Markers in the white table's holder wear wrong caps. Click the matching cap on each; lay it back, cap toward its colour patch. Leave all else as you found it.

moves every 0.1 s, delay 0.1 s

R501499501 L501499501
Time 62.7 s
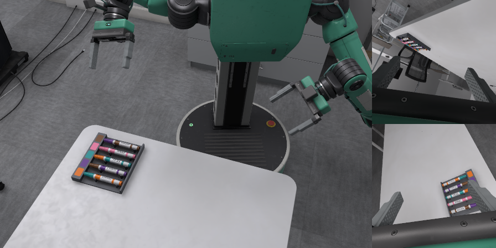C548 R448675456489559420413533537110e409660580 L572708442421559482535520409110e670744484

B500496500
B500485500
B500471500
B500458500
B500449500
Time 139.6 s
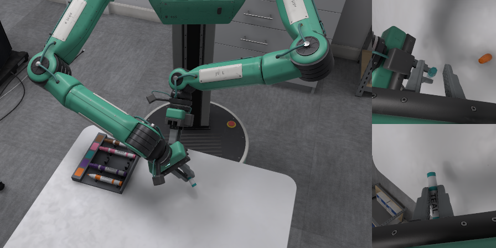C548 R506742411556583504420556478013e402686467 L493730426487567427523574564032e582655448

R490500505491492500500 L497494525501501503500
R479502509485487500500e478495512 L503500525503499506500
R464503516481483501500 L504505518506493512500
R452504520479480501500 L502508510508487517500
R446505522478478500500 L501511503510483519500
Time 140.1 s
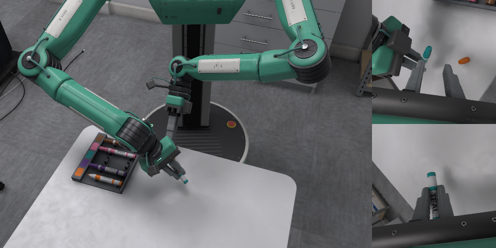C548 R497743414556583497426548453013e392684473 L491729437482569430513572568032e583659448

R444506523478478500500 L500512499512481521500e518529511
R444506523478479501500 L501512498512481521500e518528512
R445506523477479501500 L502512498511481521500e518529514
R450506521479480501500 L502513498511480522500e518530516
R457508518482482501500 L502513498512480522500
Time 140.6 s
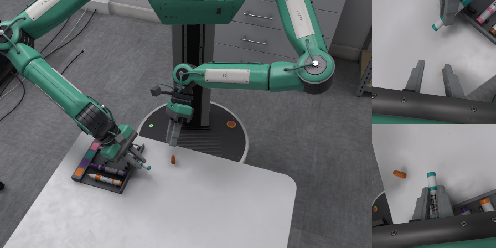C548 R466746426559580485453518413013e368677496 L491736437478575438462552576032e593675455

R471512512488488500500 L502513498512481521500
R485515506493494500500 L502513498511481521500
R495514502 L502512498510482520500
R499511501 L502511499509484518500
R501506501 L502507499506490512500
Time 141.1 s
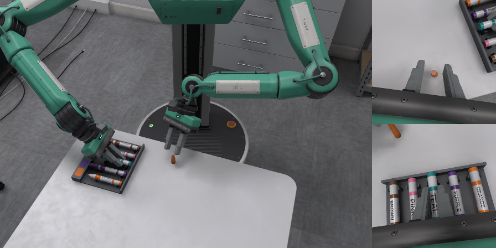C548 R452753431562576481471500404013e361674507 L492744435469577444423514562032e601692466

R501501501500499500514 L501503500503495506500e504505505
L501500501501498502500
L501500501
L501499501500500500500
R501498501 L501499501
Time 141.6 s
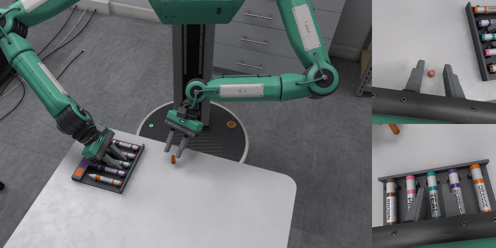C548 R452755431562576482471500404027e362675507 L492746435466577445416500554032e604696469

R501491501
R500484500
R499481497
R498482492
R494489478
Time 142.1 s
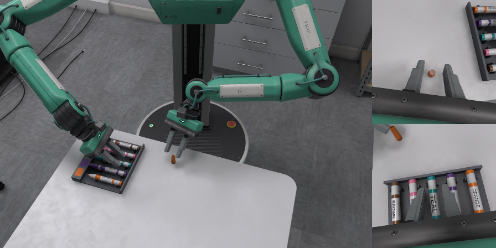C548 R451749430562576481471500404027e361673507 L492746435466577445416500554032e604696469

R490496464
R490498464
R492499473
R496498486
hold
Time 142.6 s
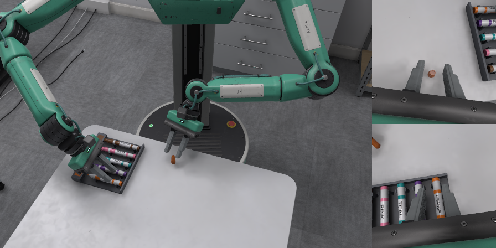C548 R447747414562576482472500404027e365675501 L492746435466577446416500554032e604696469

hold
hold
R500505501500501501500 L501505500
R500510501 L501511501
R501515501 L500517501
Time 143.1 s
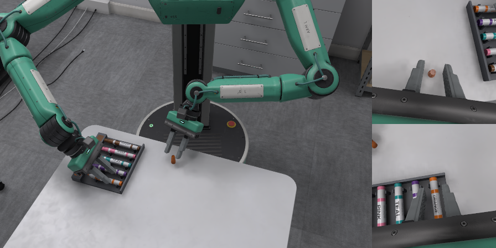C548 R446748414561577481471500404027e365676500 L493748435466577446415501553032e604696470

R501516501 L500519501500500501500
R501512501 L501516501e498505503
R501505501499500500473 L501510501500500500468
R501501501
R501499501500500500500
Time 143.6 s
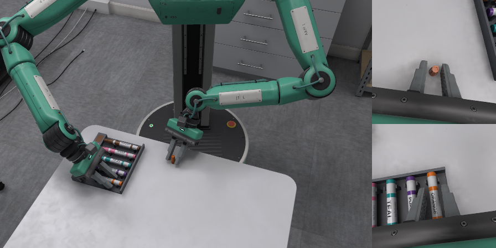C548 R446755414561577481471500404015e367679500 L492756435466577446415500553015e603699472

hold
L501498501
R500494500 L501493501499501500500
R501488501 L500485501498502498500
R502482501501501500500e497490497 L500474501496506493500
R506480501502502500500 L500467502493511488500
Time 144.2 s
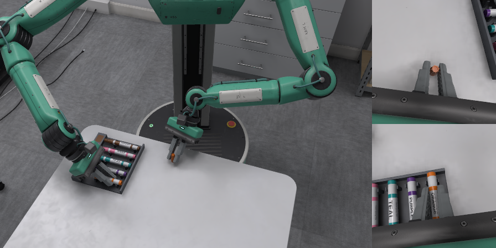C548 R446753414561577481471500404013e367678500 L492753435466576445416502555014e603698471

R519484499507506500500 L500471503491516483500
R535491499512511500500 L499478503489518480500e485467475
R549494497517516500500 L499483503488519479500
R558494497521520500500 L500485503488520478500
R562493497523522499500 L500486504489520478500
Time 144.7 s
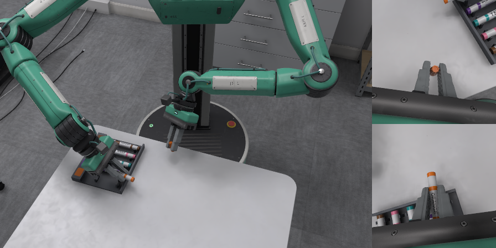C548 R460746413559579485456516412013e371677492 L491739436474576441441536572014e597683459

R562493497523522499500 L500485503488519479500
R562493498523522500500 L500486499488520480500e485467485
R560493498522521500500 L501487495488521481500e488465487
R554493497521521499500 L500487491489522483500e493465489
R543495498519519499500 L500488487490521485500e497468492
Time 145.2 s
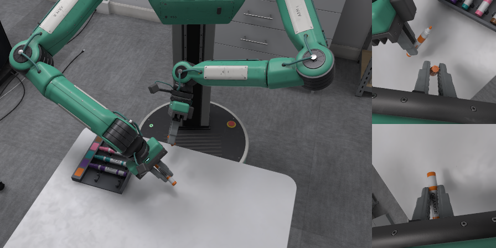C548 R493743412556583497427547450013e392682472 L491732436479571433492567574014e589666451

R527496500514513500500 L500491486493517489500e502474495
R513497500508507500500 L500494489495512494500e505481497
R504499501503504500500 L501497494498506498500
L501498497
hold
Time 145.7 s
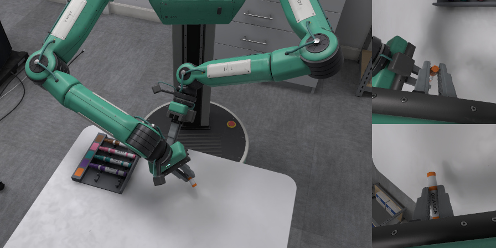C548 R507742411556583504420555478013e402684466 L491728429472568432523574564014e589654448

hold
hold
L504504497
L508507492
L510506492
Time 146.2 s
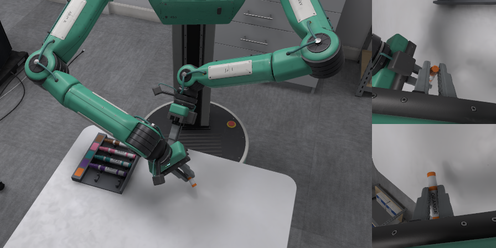C548 R506742411556583503420555478013e402684466 L492729428472568432523574564014e590654448

L508502494
L505501496499501500500
L503501497
L501501498
L498501499
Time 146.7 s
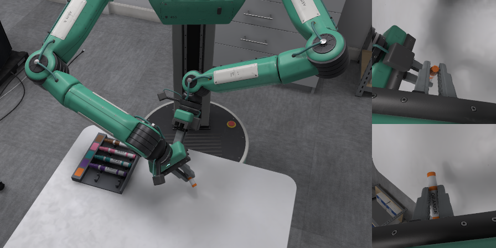C548 R506742411556583503420555478013e402684466 L495731424471567432523574563014e593654449

L496502499
R500498501 L496502499
L498500499
hold
L500500501500499500500
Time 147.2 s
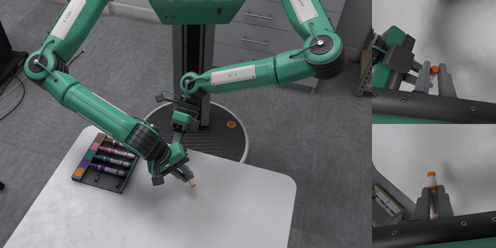C548 R506742411556583503420555477013e402684466 L494732424472567431523574563014e592655449

L502502502499497498500
L504503499498494495500
L506503495497491492500
L508505490498493494500
L510507488e498499500
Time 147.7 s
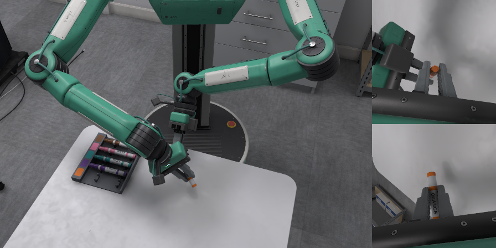C548 R506742411556583503420555478013e402684466 L495733423484567427523574563014e587656448

L512508486500498499500e504498500
L513508486e505502501
L511508487
hold
L505503494
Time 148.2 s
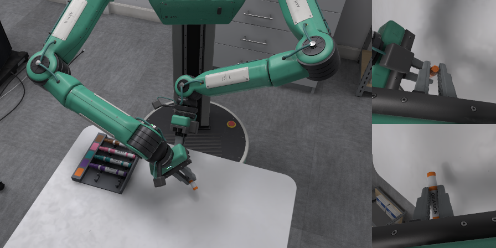C548 R507743409556583501420555478013e403684465 L496734421484567428523574563014e587655448

L501499500
L498496504
L496495507
hold
L498498504
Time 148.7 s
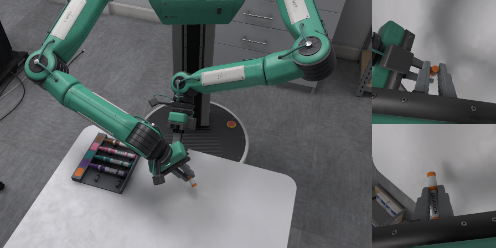C548 R506741411556583504420555478013e402684466 L495732423487567427523574564014e585656448

hold
hold
L500498503500501500518
hold
hold
L500499502
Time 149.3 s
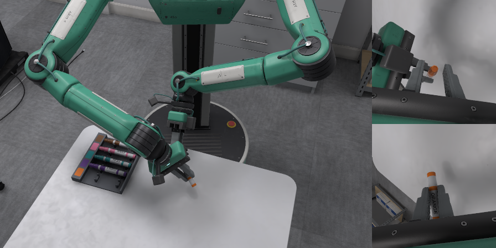C548 R506741411556583504420555478013e402684466 L495732423487567427523574563032e584655448

L498497504
L494494510
R500499501499499500500 L491491516
R499499501498498500500 L490489520e488499499
R492500502495495500500 L494491523500501501500e493498499
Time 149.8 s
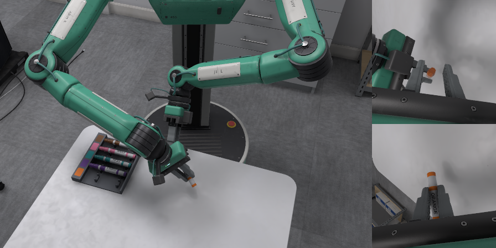C548 R506742411556583503420555477013e402684466 L492730428487567427523574563032e582656448

R480501503489490500500 L500495526501502503500e502500500
R465503503483484500500 L504499522501502503500
R451504504479480501500 L504500515500502502500
R442506505478479501500 L502500508
R439505505478479500500 L501499504
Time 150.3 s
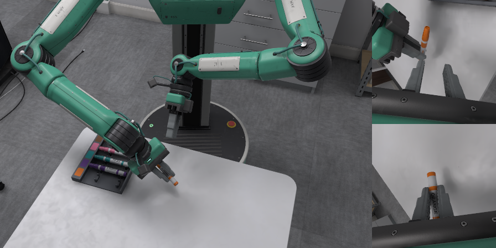C548 R488743412556583495430543443013e390682473 L492728438482567428523574563032e581656448

R440505505478479500500
R440505504477478501500e467489534
R444506504478479501500e472490532
R449507504480481501500
R461510504484486501500
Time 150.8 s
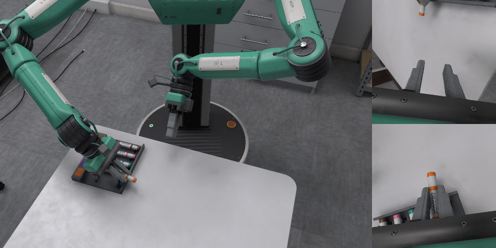C548 R456747414560579484460512409013e370677493 L492728439482567428523574563032e582656448

R477513502490491501500
R490515501
R498513500499499500500
R501508501
R501503501
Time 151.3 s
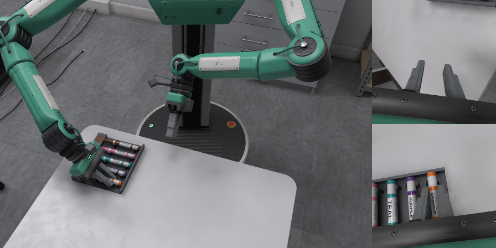C548 R446754414562577481470500404013e367678499 L492728439482567428523574563032e582656448

R501500501499500501514
hold
R501499501500500500500
hold
R501494501
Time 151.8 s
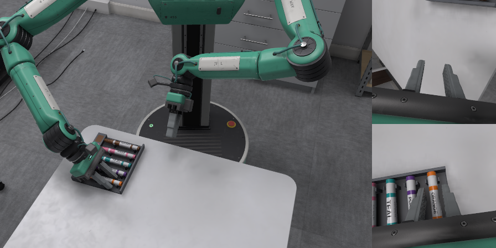C548 R446755414561577481470500404027e367679499 L492728439482567428523574563032e582656448

R501487501
R499477501
R496468502
R491463505
R484463507
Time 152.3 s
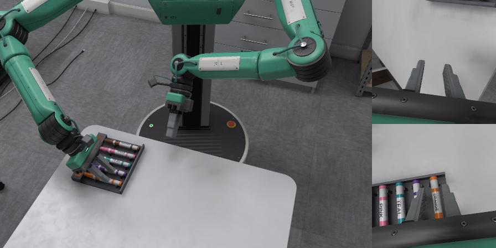C548 R445744414561577481470500405027e364674501 L492728439482567428523574563032e582656448

R480468508500500500540
R481474507500499500540
R487481505500499500530
R494490503
hold
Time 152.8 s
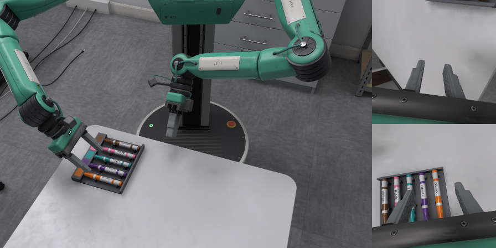C548 R436730417561577481471500404070e358665507 L492728439482567428523574563032e582656448

R501499501
hold
hold
hold
hold
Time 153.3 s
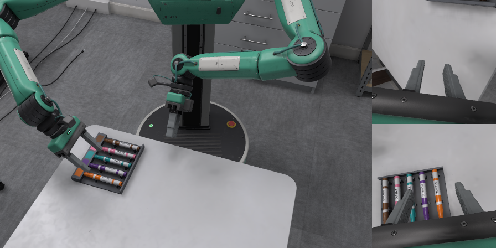C548 R436730418561577481471500404070e358665508 L492728439482567428523574563032e582656448

hold
hold
hold
hold
hold
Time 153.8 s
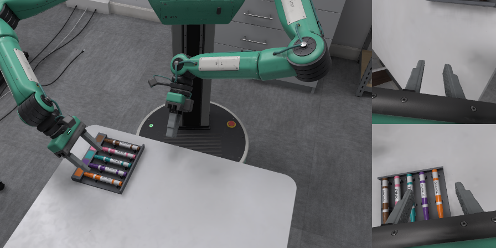C548 R436730418561577481471500404070e358665508 L492728439482567428523574563032e582656448

done
